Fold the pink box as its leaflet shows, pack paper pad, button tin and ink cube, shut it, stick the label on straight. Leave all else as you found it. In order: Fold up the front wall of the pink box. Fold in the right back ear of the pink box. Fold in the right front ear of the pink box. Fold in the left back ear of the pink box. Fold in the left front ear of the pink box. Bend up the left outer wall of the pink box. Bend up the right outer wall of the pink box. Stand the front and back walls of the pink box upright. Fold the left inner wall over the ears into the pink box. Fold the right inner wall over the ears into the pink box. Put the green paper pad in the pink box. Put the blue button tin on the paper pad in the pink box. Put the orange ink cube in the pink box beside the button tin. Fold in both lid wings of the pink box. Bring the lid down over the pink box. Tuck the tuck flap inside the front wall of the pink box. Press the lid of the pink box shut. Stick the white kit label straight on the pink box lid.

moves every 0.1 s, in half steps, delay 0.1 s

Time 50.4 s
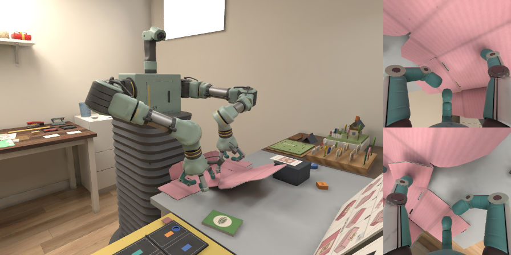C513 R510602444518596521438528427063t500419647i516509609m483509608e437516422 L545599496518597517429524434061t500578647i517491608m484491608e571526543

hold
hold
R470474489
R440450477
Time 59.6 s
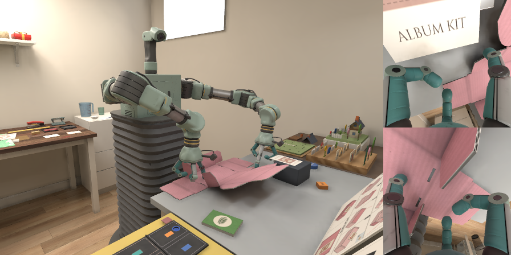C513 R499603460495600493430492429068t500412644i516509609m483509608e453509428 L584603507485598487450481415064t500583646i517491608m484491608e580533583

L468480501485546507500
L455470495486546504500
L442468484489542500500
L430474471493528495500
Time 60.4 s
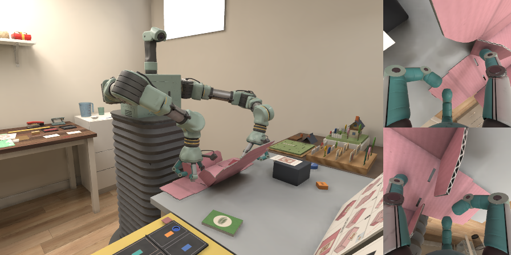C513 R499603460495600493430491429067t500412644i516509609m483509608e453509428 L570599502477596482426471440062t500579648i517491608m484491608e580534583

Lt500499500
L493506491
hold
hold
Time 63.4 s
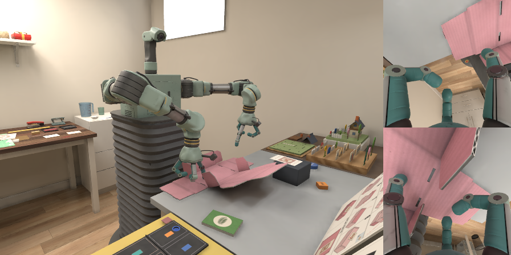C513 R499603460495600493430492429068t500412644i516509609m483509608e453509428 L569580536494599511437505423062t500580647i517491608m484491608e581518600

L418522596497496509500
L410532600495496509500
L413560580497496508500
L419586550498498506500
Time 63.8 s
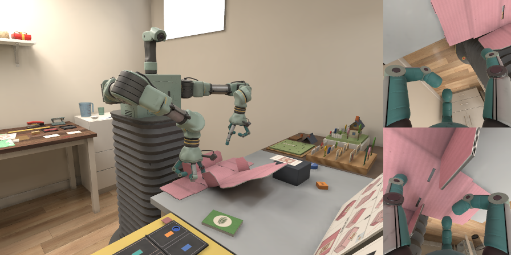C513 R499603460495600493430491429068t500412644i516509609m483509608e453509428 L558584550490599508438500421062t500580647i517491608m484491608e578521612

L427598515
L437590487499500502500
L465564460495498496500
L497536442491496490500
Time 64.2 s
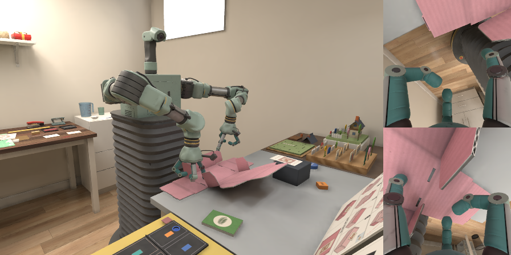C513 R499603460495600493430491429068t500412644i516509609m483509608e453509428 L547599553488599508439499421062t500580647i517491608m484491608e576528614

L528510431488496487500
L545492427489496488500
L542484417494498494500
L528486408502500501500
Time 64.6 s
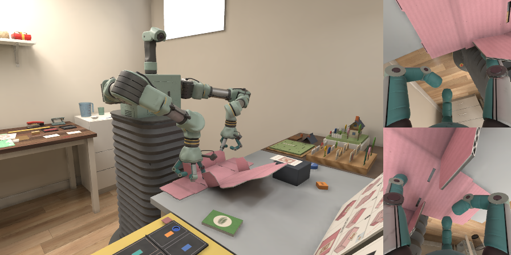C513 R499603460495600493430491429068t500412644i516509609m483509608e453509428 L550601542494600502440498420062t500579648i517491608m484491608e578531607

L499494404509504511500
L475502409516506520500
L447508427523508525500
L432510445527510526500t500501500
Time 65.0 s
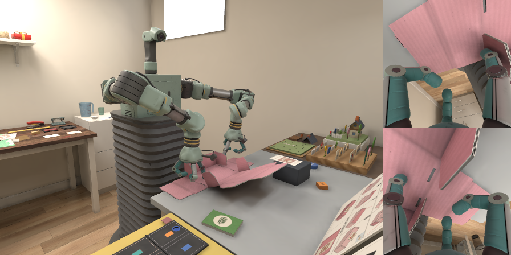C513 R499603460495600493430491429068t500412644i516509609m483509608e453509428 L550600528488599508439499421061t500578648i517491608m484491608e580532592

L443506468521508518500t500501500
L463504485513504511500
L484500497
hold
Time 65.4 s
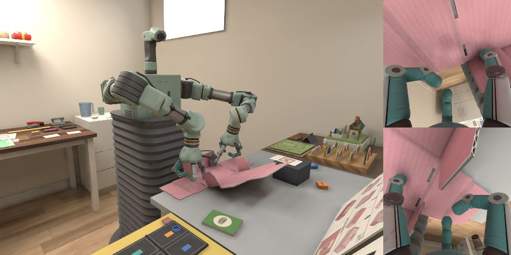C513 R499603460495600493430492429068t500411643i516509609m483509608e453509428 L542601523479596519436501423061t500578648i517491608m484491608e580535577

hold
hold
hold
L512500477498502495500
L524502455495506490500
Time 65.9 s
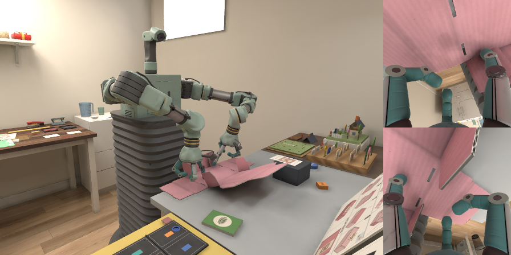C513 R499603460495600493430491429068t500411643i516509609m483509608e453509428 L541601523479596519436501423061t500578648i517491608m484491608e580535576

L534498444489510477500
L539492448484514467500
L540488457480516459500
L540486463480518459500
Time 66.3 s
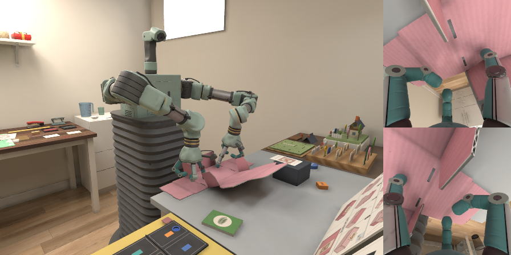C513 R499603460495600493430492429068t500411643i516509609m483509608e453509428 L547601515491599514433505426061t500579648i517491608m484491608e580532570

L530490474485514469500
L518492485
hold
hold
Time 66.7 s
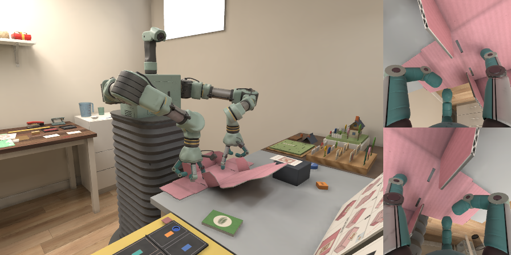C513 R499603460495600493430491429068t500411643i516509609m483509608e453509428 L552600511507600507429510430062t500579648i517491608m484491608e580529568

hold
hold
hold
L504464512
L509428524
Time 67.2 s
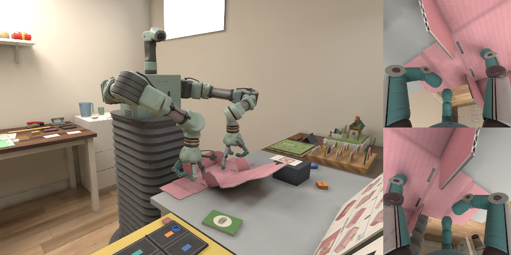C513 R499603460495600493430492429068t500411643i516509609m483509608e453509428 L552600511508599507429510431062t500579648i517491608m484491608e580529568

L515398543
L518390563
L520400588500498500500
L526420607497496503500
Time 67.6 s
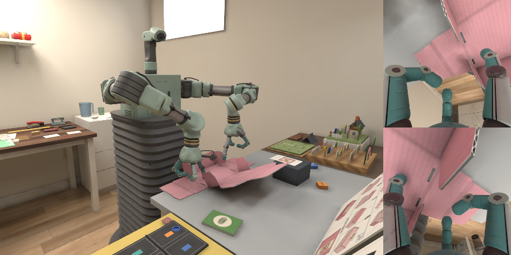C513 R499603460495600493430492429068t500411643i516509609m483509608e453509428 L554588516508599506429510431062t500579648i517491608m484491608e581521574

L532464621485486512500
L540508628473476522500
L543550627462466531500
L543576625455460537500
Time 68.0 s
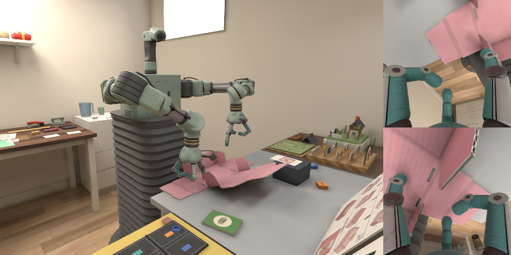C513 R499603460495600493430492429068t500411643i516509609m483509608e453509428 L558579533503600500432502427062t500579648i517491608m484491608e581517599

L543588621451456538500
L541592614450454540500
L536590604451454538500
L532588591451456536500
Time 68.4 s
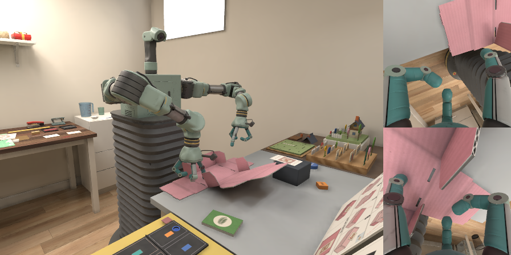C513 R499603460495600492430491429068t500412644i516509609m483509608e453509428 L564592551484596475452470417062t500579648i517491608m484491608e567522634

L521592567455458531500
L508600539459462526500
L497606514466466520500
L491602497473472516500
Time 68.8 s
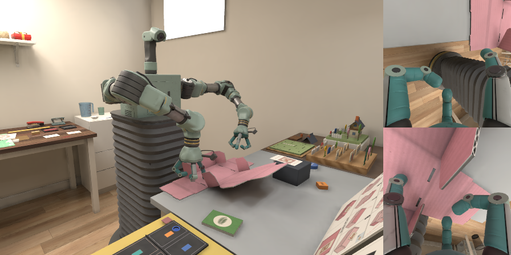C513 R499603460495600492430491429068t500412644i516509609m483509608e453509428 L567606562475582448479443420062t500579648i517491608m484491608e558520647

L485596488479476512500
L478582478484480509500
L467562461489486507500
L460530450
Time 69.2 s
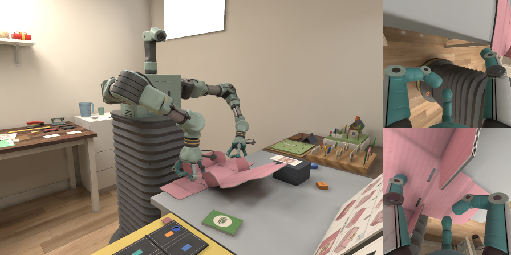C513 R499603460495600493430491429068t500412644i516509609m483509608e453509428 L565621561477572434495432427062t500579648i517491608m484491608e561526642

L461494448
L471460456500502500500
L485430465501512498500
L495412471501522496500
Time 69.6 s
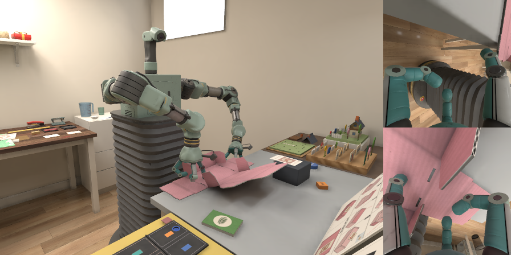C513 R499603460495600493430492429068t500412644i516509609m483509608e453509428 L559624553478570432498430429062t500579648i517491608m484491608e564529638

L500396468505534493500
L500386458510544491500
L493384440513550486500
L485388423517552481500e544482441
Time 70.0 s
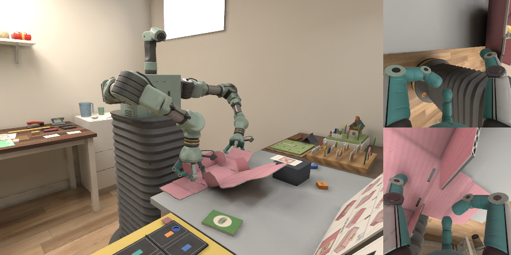C513 R499603460495600493430491429068t500412644i516509609m483509608e453509428 L558609548469571437486431429061t500578648i517491608m484491608e563525640

L471406407519548477500
L462422396520544473500t500501500
L451444390523538470500t500501500
L445462390526532469500t500501500
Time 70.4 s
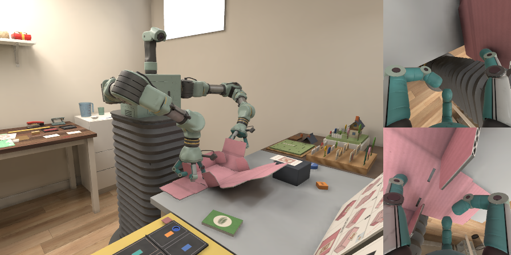C513 R499603460495600493430491429068t500412644i516509609m483509608e453509428 L555594536463580453460440431061t500578649i517491608m484491608e570522629

L453478416521522476500t500500499
L471488450t500500499
L486494480505504493500t500501500
Lt500501500
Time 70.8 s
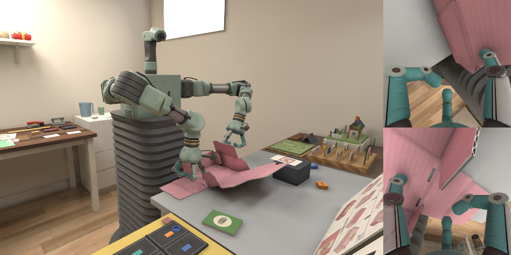C513 R499603460495600493430492429068t500412644i516509609m483509608e453509428 L548589522469589468442455432060t500576649i517491608m484491608e579519608

hold
hold
Lt500501500
L502498501
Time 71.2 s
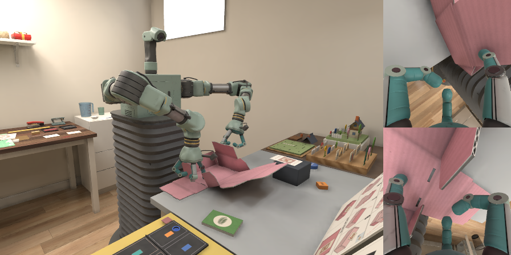C513 R499603460495600493430491429068t500412644i516509609m483509608e453509428 L547589522470590468442456432059t500575649i517491608m484491608e579519607

L518490517
L538478537t500501500
Re536508519 L553464554t500500499e480480565
L562450564t500500499
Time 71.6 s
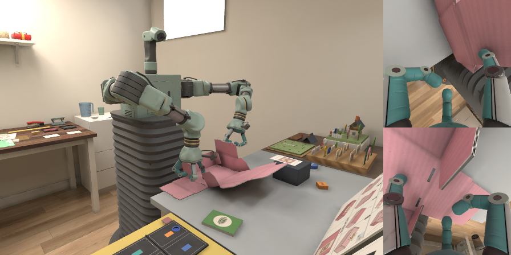C513 R499603460495600493430492429068t500412644i516509609m483509608e453509428 L550587525470590468442456432059t500575649i517491608m484491608e578518610

L557436560506500496500t500501500
L550424551510502491500t500501500
L536426531519504483500
L520434515526504475500t500499500
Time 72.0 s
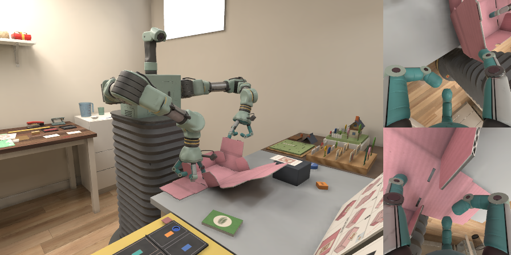C513 R499603460495600493430491429068t500412644i516509609m483509608e453509428 L559578534472591470440459431059t500575649i517491608m484491608e575515620

L510444501531504471500
L502448494533504467500
L500452489533506465500
L498454489533506465500
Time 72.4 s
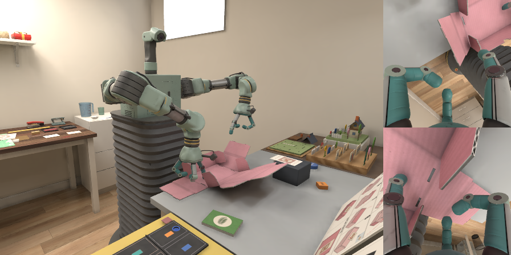C513 R499603460495600493430491429068t500412644i516509609m483509608e453509428 L562569535486598486434480428059t500575649i517491608m484491608e576508614

L496454486533506465500
L493454483533504465500e503420395
L491456482533504467500
L489458482533504467500
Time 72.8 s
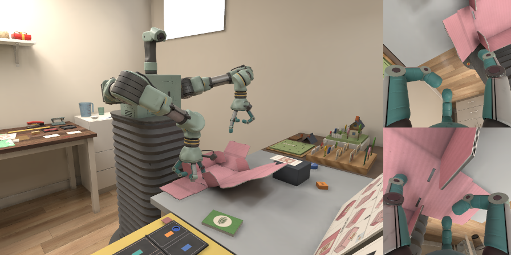C513 R499603460495600493430491429068t500412644i516509609m483509608e453509428 L562562533505600504430506429059t500575649i517491608m484491608e578497600

L492468487526504475500
hold
hold
hold
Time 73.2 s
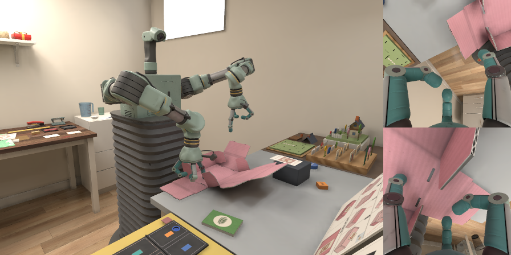C513 R499603460495600493430492429068t500411643i516509609m483509608e453509428 L561558532518597516431524432059t500575649i517491608m484491608e576487586

hold
hold
Lm506504502
hold
Lm500500505
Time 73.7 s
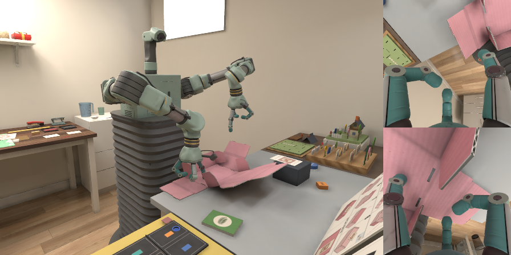C513 R499603460495600493430491429068t500411643i516509609m483509608e453509428 L561558532518597516431525432058t500575649i517491608m485491609e576487586

Lm491495508
Lm492495508
Lm494496507
Lm497498506
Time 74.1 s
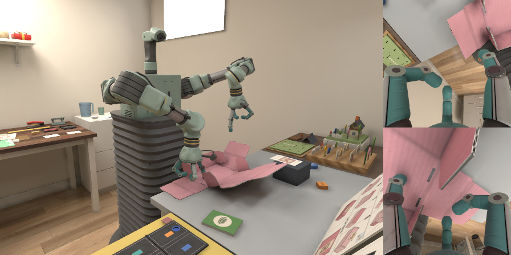C513 R499603460495600493430491429068t500411643i516509609m483509608e453509428 L561558532518597516431524432060t500575649i517491608m482490617e576487586

Lm497498505
Lm497498505
Lm497498505
Lm497498505
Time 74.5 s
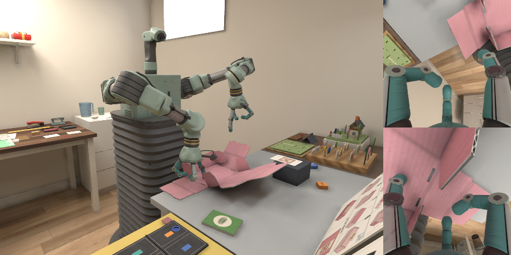C513 R499603460495600493430491429068t500411643i516509609m483509608e453509428 L561558532518597516431524432063t500575649i517491608m478487624e576487586

Lm497498505
Lm497498505
Lm497498504
Lm506504503
Lm497499504
Lm492496504
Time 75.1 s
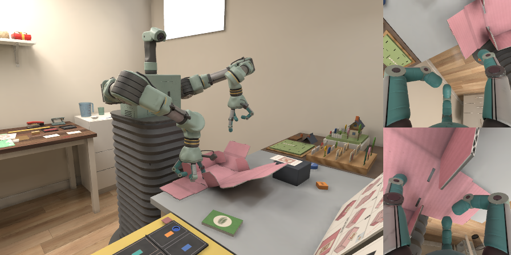C513 R499603460495600493430491429068t500411643i516509609m483509608e453509428 L561558532518597516431524432067t500574649i517491608m474485632e576487586

Lm492495504
Lm494496504
Lm496498504
Lm496498503
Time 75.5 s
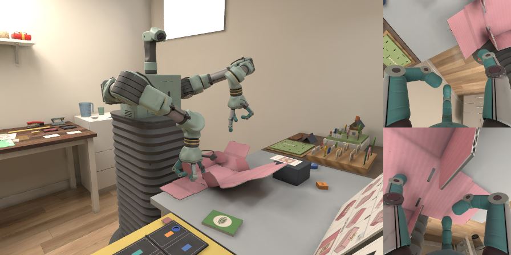C513 R499603460495600493430491429068t500411643i516509609m483509608e453509428 L561558532518597516431524432071t500574649i517491608m467481637e576487586

Lt500501500m496498503
Lm496497503
Lm496497503
Lm495497503
Lm495497502
Lm495497502
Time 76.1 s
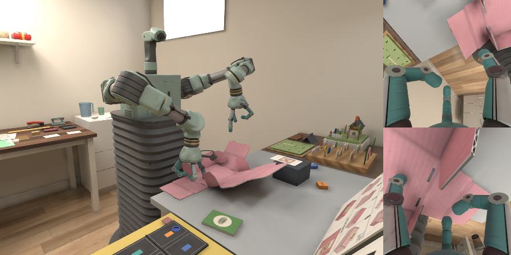C513 R499603460495600493430491429068t500411643i516509609m483509608e453509428 L561558532518597516431524432079t500575649i517491608m458476644e576487586

Lm495497502
Lm495498502
Lm495497502
Lm495497501
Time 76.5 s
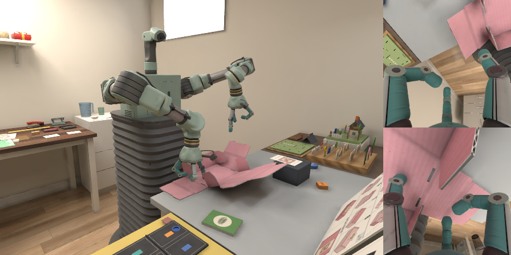C513 R499603460495600493430491429068t500411643i516509609m483509608e453509428 L561558532518597516431524432083t500575649i517491608m453473646e576487586

Lm495497501
Lm495497501
Lm495497501
Lt500509497m492496499
Lt500510496m495497500
